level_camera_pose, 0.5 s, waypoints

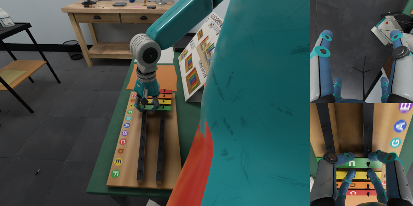R -25 368 356, 0 100 1, -68 0 73, 39, tips 0 -26 122, 26 0 122, 0 26 122, -26 0 122. L -490 -85 -111, 1 100 0, 50 -1 87, 126, tips 0 73 123, 73 0 123, 0 -73 123, -73 0 123. Base. Head -60 45. Camera 424, 0 71 71, 100 0 0
R494592339500600501432500573039t500500500i500500500m500500500r500500500 L378479222501600500550499587126t500500500i500500500m500500500r500500500 B500500500 E500500

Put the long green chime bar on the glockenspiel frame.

R494591339500600501432500573043t500498501i503500501m500502501r496500502
